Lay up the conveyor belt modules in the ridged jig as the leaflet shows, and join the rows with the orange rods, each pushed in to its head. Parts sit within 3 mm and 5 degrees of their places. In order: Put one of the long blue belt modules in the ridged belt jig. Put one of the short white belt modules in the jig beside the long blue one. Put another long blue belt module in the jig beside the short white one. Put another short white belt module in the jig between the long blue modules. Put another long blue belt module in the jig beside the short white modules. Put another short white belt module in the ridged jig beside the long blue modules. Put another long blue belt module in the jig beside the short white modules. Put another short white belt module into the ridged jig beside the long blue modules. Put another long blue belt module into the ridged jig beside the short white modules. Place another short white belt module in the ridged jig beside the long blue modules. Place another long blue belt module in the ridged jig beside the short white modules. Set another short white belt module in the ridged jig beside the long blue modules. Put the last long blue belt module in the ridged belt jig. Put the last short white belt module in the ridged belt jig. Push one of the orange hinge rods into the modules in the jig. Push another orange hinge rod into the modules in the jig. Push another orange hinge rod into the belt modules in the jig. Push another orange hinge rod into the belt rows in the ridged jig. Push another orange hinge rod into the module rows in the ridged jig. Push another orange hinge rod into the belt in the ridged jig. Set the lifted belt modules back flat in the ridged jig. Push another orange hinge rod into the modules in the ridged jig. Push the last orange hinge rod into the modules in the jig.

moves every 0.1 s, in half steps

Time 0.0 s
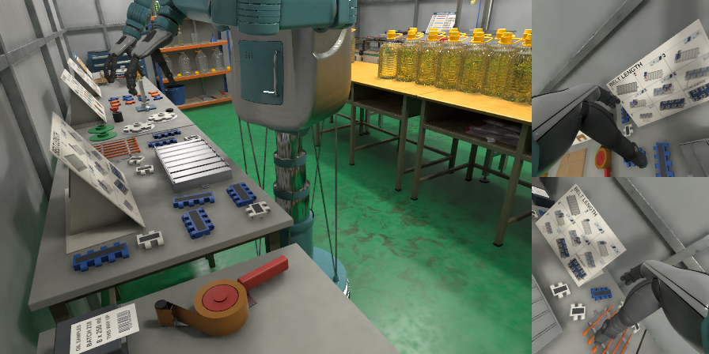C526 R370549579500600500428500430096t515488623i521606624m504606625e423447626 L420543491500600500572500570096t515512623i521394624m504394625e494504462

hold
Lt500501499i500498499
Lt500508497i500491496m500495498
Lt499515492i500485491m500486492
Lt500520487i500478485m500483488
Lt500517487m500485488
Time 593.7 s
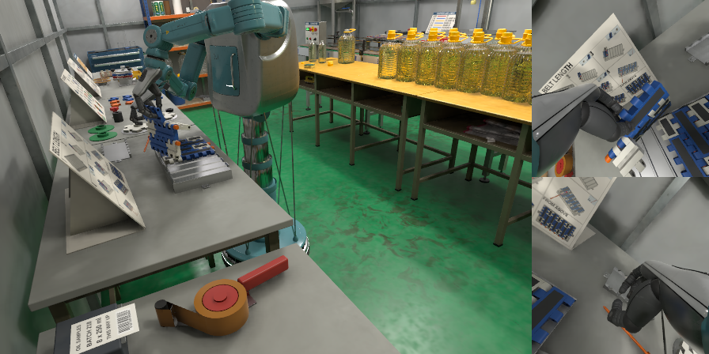C526 R371600596503600492407500464007t518531606i518563608m506543574e397583676 L405571531521597514578474557009t522465624i521440626m503442624e485506521

B500504508
B500504508
B500504508
B501503507
B501503506
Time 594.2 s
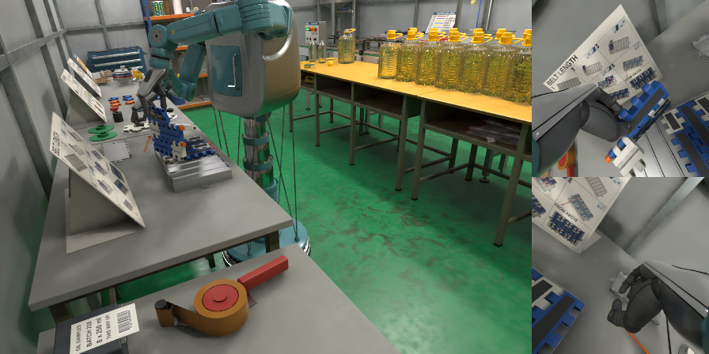C526 R374600592503600492408500461007t518531606i518563608m506543574e398583672 L410571527521597515577474559009t522465624i521440626m503442624e490506519

B501503506
B500502505
B500501504
B500501503
B500501502
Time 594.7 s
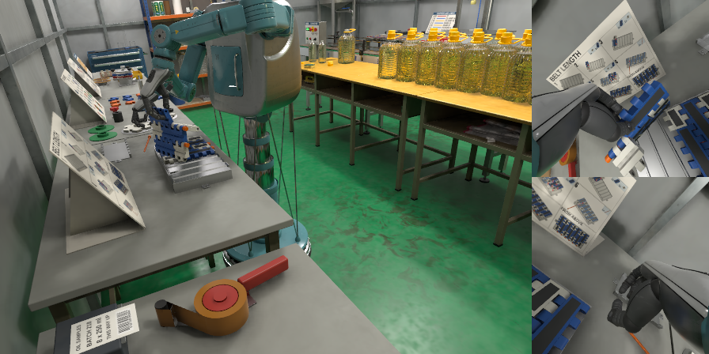C526 R375600589503600492409500459007t518531606i518563608m506543574e398583669 L413571525521597515576474560009t522465624i521440626m503442624e493506519

hold
hold
hold
hold
hold
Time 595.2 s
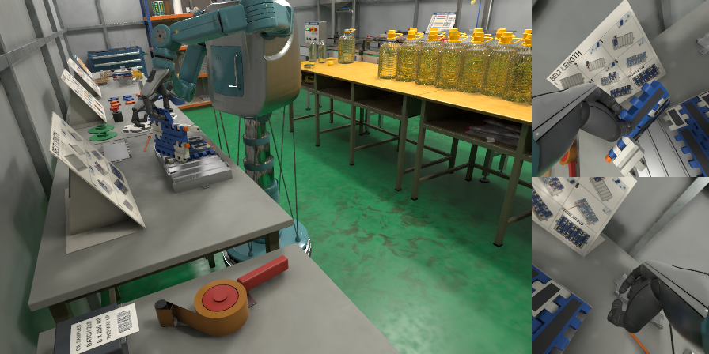C526 R375600589503600492409500459007t518531606i518563608m506543574e398583669 L413571525521597515575474560009t522465624i521440626m503442624e493506519

Lm501507498
hold
R502500499500498500500 L501496502500498500500
R504500498 L502498504500494500500
R507502497499496503500 L504498505500492500500
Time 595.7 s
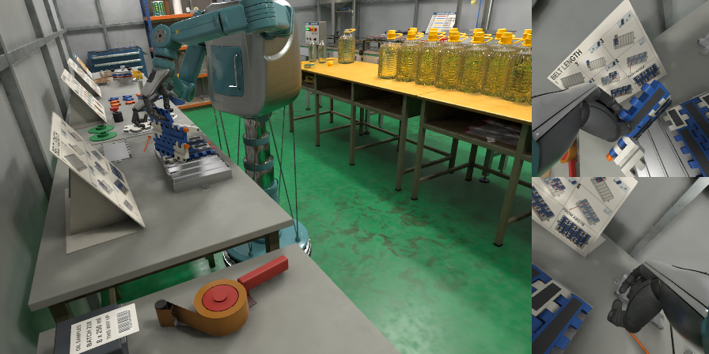C526 R375600588504600492409500458007t518531606i518563608m506543574e398583669 L413571525520597516574474562010t522465624i521440626m503441625e493506519

R509502496497492503500 L505498507500488500500
R511504495497490503500 L506498508500484500500
R513504494499490503500 L507498512500482500500
R517504493498486505500 L508498514501478502500
R519506489496484506500 L509498516501474502500t497470486m501508496
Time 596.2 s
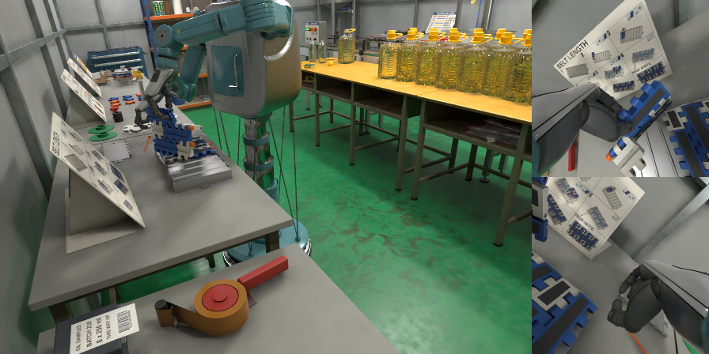C526 R379601587501600491414496450007t518531606i518563608m506543574e398583671 L415572527517597518564475572010t522465624i521440626m503441625e493506519

R521506489496482506500 L512498517500470500500
R523506488497482508500 L512500519500468500500
R525508487497480508500 L513500520502464499500
R527508486497478508500 L514500522502462499500e485496505
R527508486494478507500 L515500524500462500500e487490506
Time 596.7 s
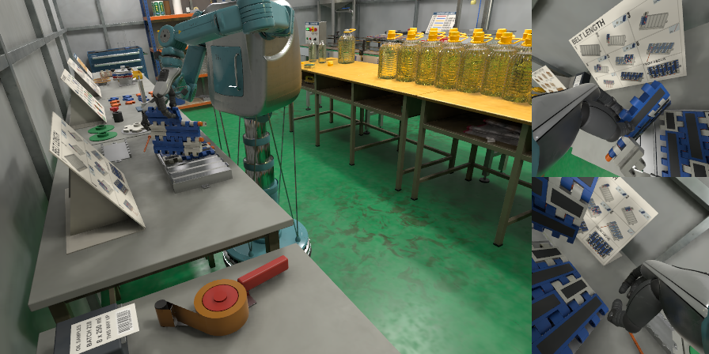C526 R384603583496599488423489437007t518531606i518563608m506543574e398584673 L418572532511597523542474587010t522465624i521440626m503441625e491506519

R526508484494478507500e495496513 L514500522500462500500
R527508486495476509500 L516500521500462500500
R527510486497478508500 L517504523500462500500
R524506485496478506500 L513498520500464500500
R525506487496480506500 L513500520500466500500e486498504
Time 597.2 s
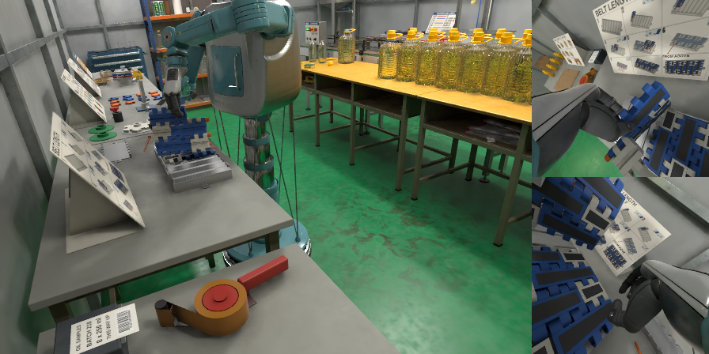C526 R391605578492598482440481422007t518531606i518563608m506543574e397583676 L421573539501597525506475597010t522465624i521440626m503441625e487506520

R521506489496482506500e496498506 L512500519500470500500e487496506
R519506489496484506500 L510498518500472500500e487496506
R518504490496486506500 L508496514501476502500
R515508495497488503500 L510502513500480500500t498469486
R511506495499490503500 L507500510500484500500
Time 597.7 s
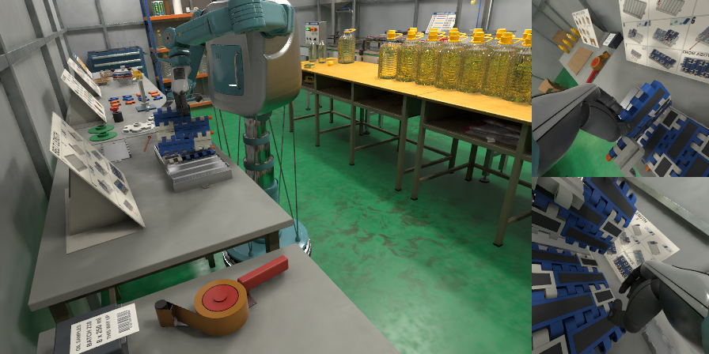C526 R396607576489597478453476415007t518531606i518563608m506543574e397582677 L424574543495597524482475595010t522465624i521440626m503441625e484506521

R508502494499492503500 L504498509500486500500
R507500495499494503500 L505496507500490500500
R506500498498496501500 L503496503501494502500
L501498502
L500498500500498500500
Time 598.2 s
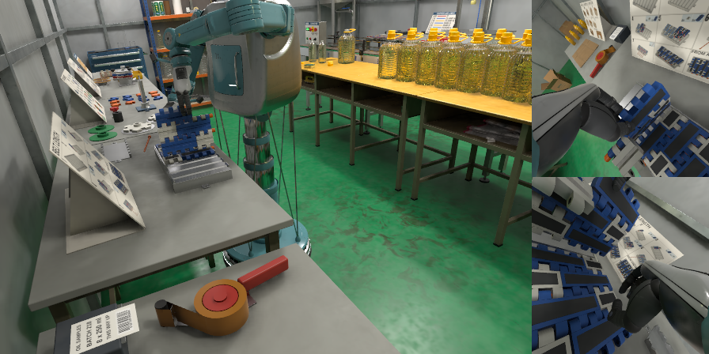C526 R398607575489597477458474413007t518531606i518563608m506543574e396582677 L425574544492597524475475593010t522465624i521440626m503442625e484506522

R500500500
hold
hold
hold
hold
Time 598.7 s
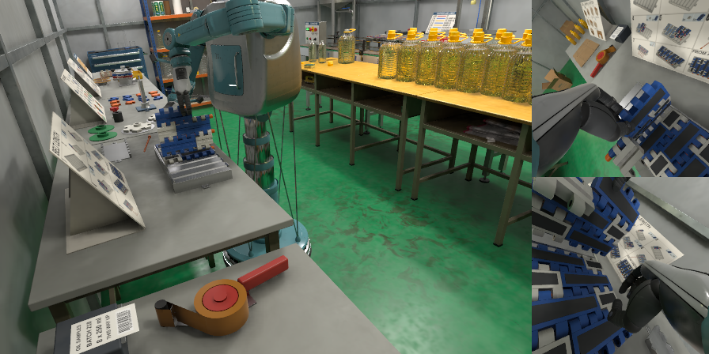C526 R398607575489597477458474413007t518531606i518563608m506543574e396582677 L425574544493597524474475593010t522465624i521440626m503442625e483506522

hold
hold
hold
L501498502
L501500502
L500502504
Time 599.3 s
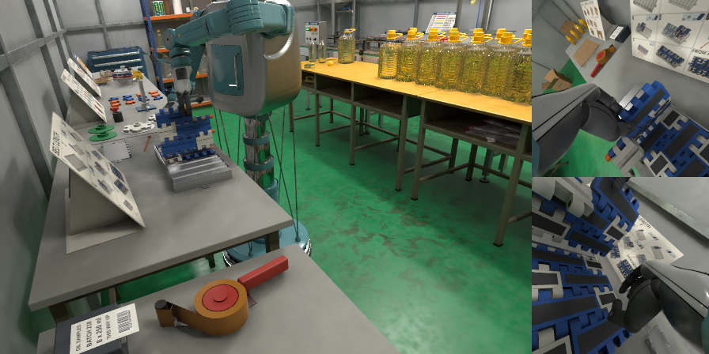C526 R398607575489597477458474413007t518531606i518563608m506543574e396582677 L425575545493597524474475593010t522465624i521440626m503442625e483506522

L500504504t499469485
L500506504
L500508504501498502500
L500506504
L500504504
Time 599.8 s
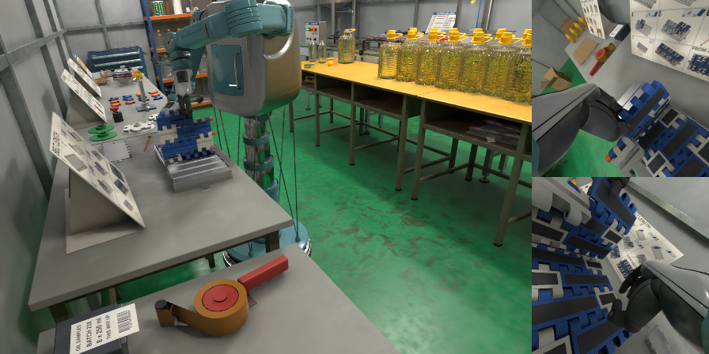C526 R398607575489597477458474413007t518531606i518563608m506543574e396582677 L425577546492597524473475593010t523465624i521440626m503442625e482508522

L500502504
L501500502
L500500500
L500498500
hold
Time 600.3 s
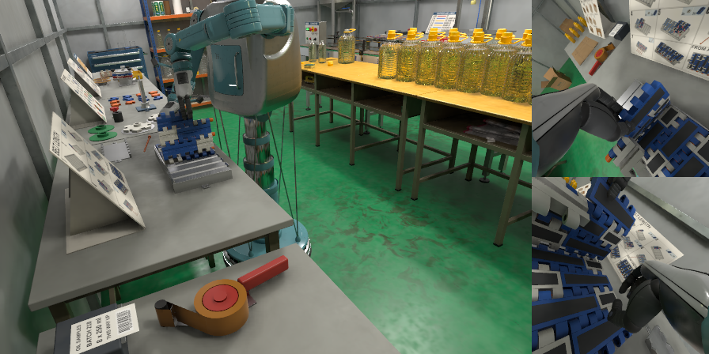C526 R398607575489597477458474413007t518531606i518563608m506543574e396582677 L425578546492597524473475593009t523465624i521440626m503442625e482509522

hold
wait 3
L500498500
hold
L500500500
L500502500
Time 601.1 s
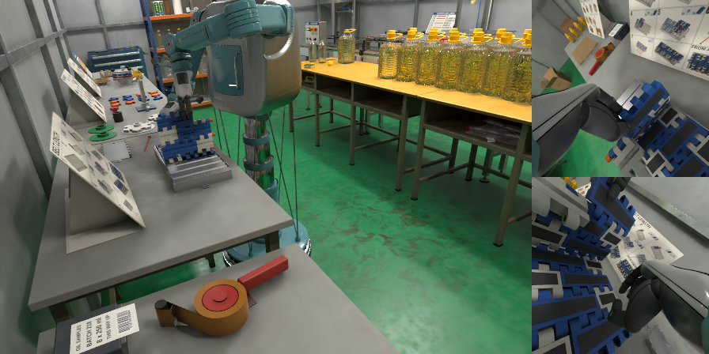C526 R398607575489597477458474413007t518531606i518563608m506543574e396582677 L425579546492597524473475593009t523465624i521440626m503442625e482509522

L502504499
L502504499
L500504500
L500504500
L500504500
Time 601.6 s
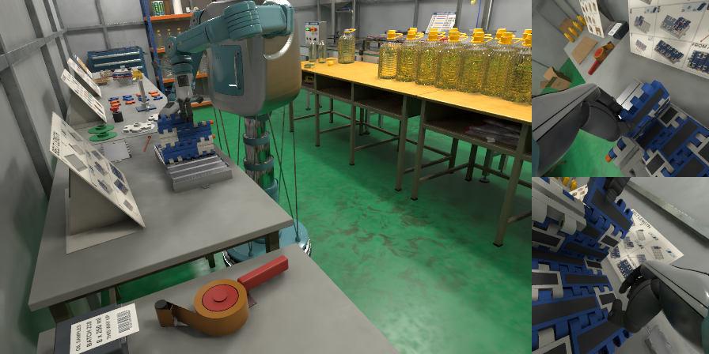C526 R398607575489597477458474413007t518531606i518563608m506543574e396582677 L425581546492597524473475593009t523465624i521440626m503442625e482510522

L500504500
L500504500
hold
L502500499
hold
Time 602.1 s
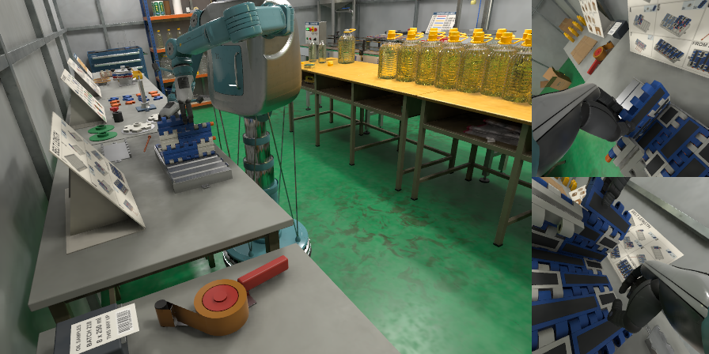C526 R398607575489597477458474413007t518531606i518563608m506543574e396582677 L425582546492597524473475593009t523465624i521440626m503442625e482511522

L501498502
hold
hold
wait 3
L500498500
L498498501500502500500
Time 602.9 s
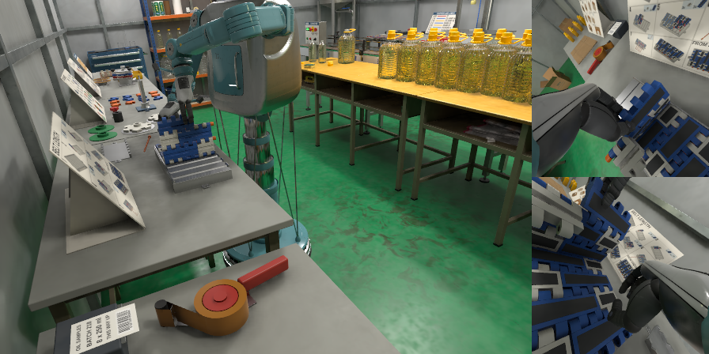C526 R398607575489597477458474413007t518531606i518563608m506543574e396582677 L425582546492597524473475593009t523465624i521440626m503442625e482511522

hold
L501498502
hold
L500500500
L500500500
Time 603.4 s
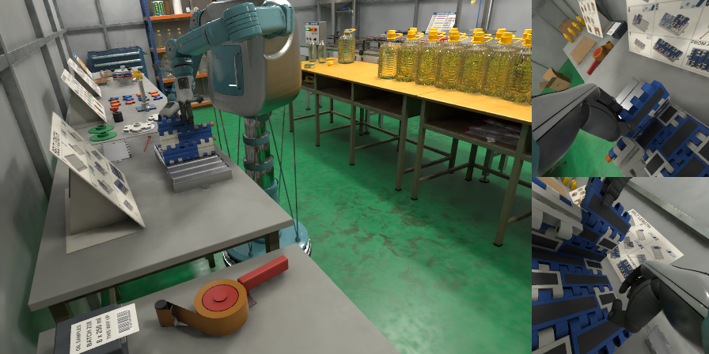C526 R398607575489597477458474413007t518531606i518563608m506543574e396582677 L425582547492597524474475593009t523465624i521440626m503442624e481511522

L501500497
L502498495
L504498494497500499500
L503498492
L505498491
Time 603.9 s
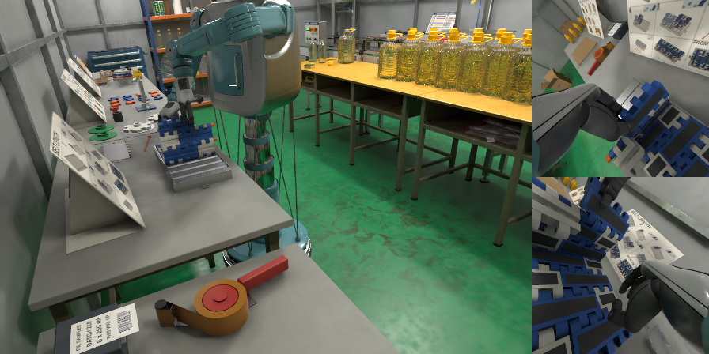C526 R398607575489597477458474413007t518531606i518563608m506543574e396582677 L425583545493597523474476593009t523465624i521440626m503442624e482511522

L506498489497500499500
L506500489e502492499
L505500487497500499500
L505500487497500499500
L505502487496500500500
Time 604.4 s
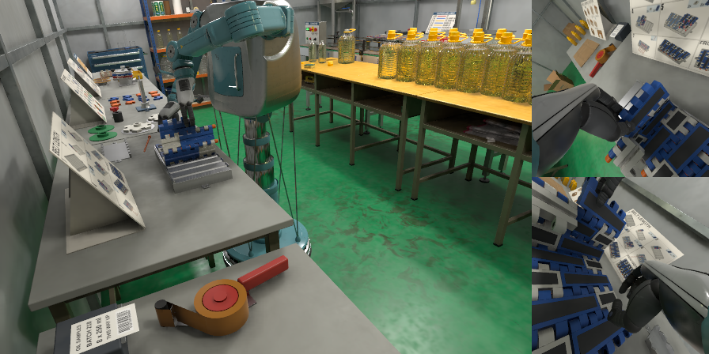C526 R398607575489597477458474413007t518531606i518563608m506543574e396583677 L427583542494598521474478594009t523465624i521440626m503442624e483510521

L506506489
L507506491497500499500
L505504491497500499500
L503502492497500499500
L502502495
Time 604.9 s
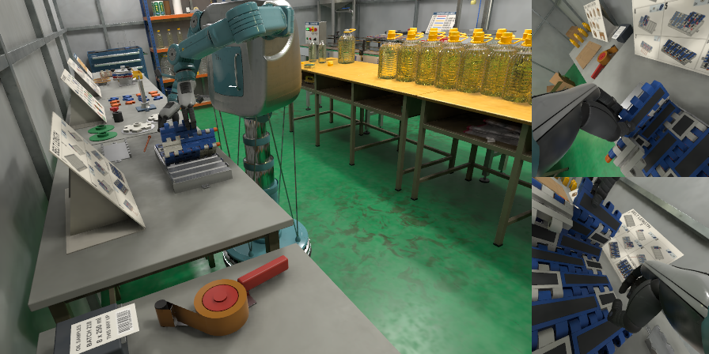C526 R398607575489597477458474413007t518531606i518563608m506543574e396583677 L428585539495598518474481595009t523465624i521440626m503442624e484511521

hold
hold
hold
L499498503497500499500
L497500508493500499500
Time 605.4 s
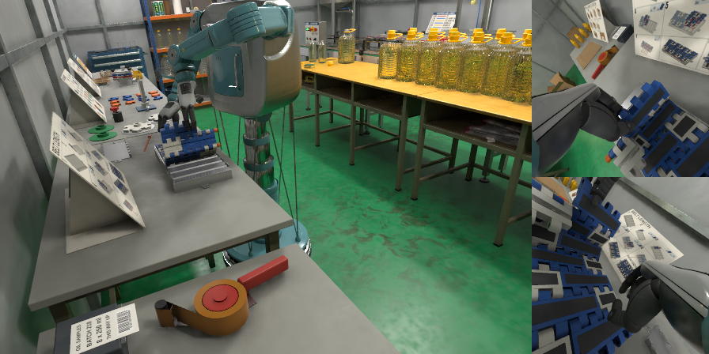C526 R398607575489597477458474413007t518531606i518563608m506543574e396583677 L428586539495598517474482595009t523465624i521440626m503442624e483511521

L494502511490500498500
L495502513489502496500
L494504511489500494500
L494506511489500494500
L496508511487500495500
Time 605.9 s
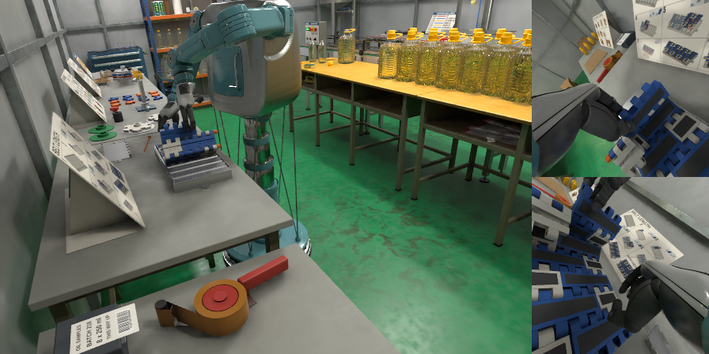C526 R398607575489597477458474413007t518531606i518563608m506543574e396583677 L427587541500600508473493596009t523465624i521440626m503442624e476512525

L497508508487502495500
L498508505487500495500
L499510503488500497500
L500510500492500497500
L503508497
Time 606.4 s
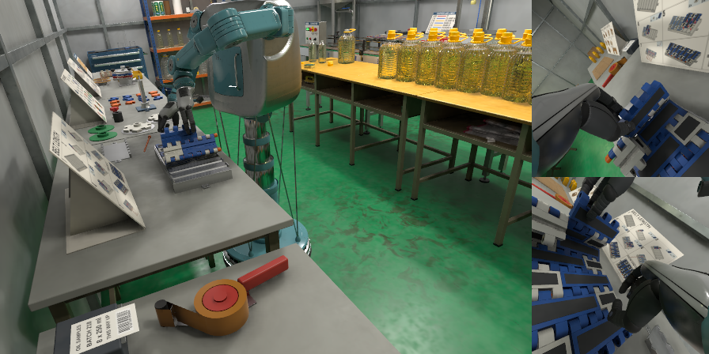C526 R398607575489597477458474413007t518531606i518563608m506543574e396583677 L426591542504600497473504596009t523465624i521440626m503442624e470515528

L504506494
L506504493
L503502492498500501500
L503502492
L504500494
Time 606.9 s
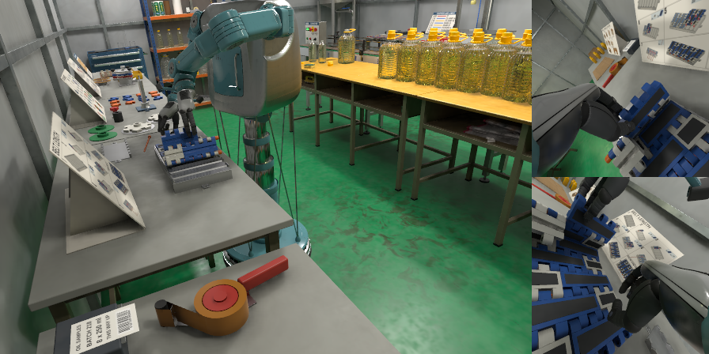C526 R398607575489597477458474413007t518531606i518563608m506543574e396583677 L427592540504600496473505596009t523465624i521440626m503442624e471516527

L505498496
L501498497
hold
hold
hold
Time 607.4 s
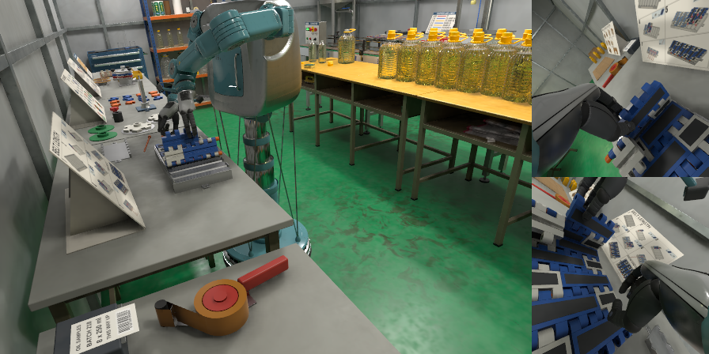C526 R398607575489597477458474413007t518531606i518563608m506543574e396583677 L428593539504600496473505596009t523465624i521440626m503442624e471516527

L502498499
L503498497
L502500495e500494500
L502502495
L504504494
